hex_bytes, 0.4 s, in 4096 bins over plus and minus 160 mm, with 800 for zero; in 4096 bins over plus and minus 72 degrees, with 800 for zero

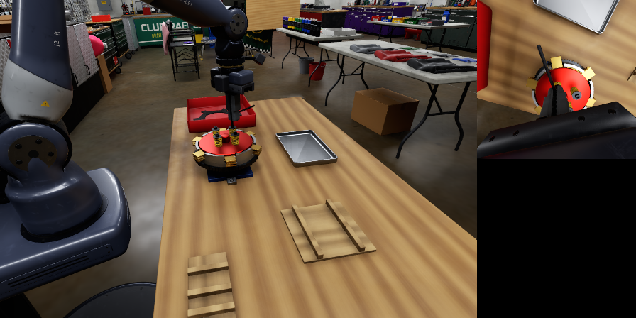R -23 267 686, 1 100 1, 72 0 -69, 4. Base. Camera 1228, -2 51 86, 100 4 0

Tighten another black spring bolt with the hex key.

7DE84A801800802D1AFF9800800800
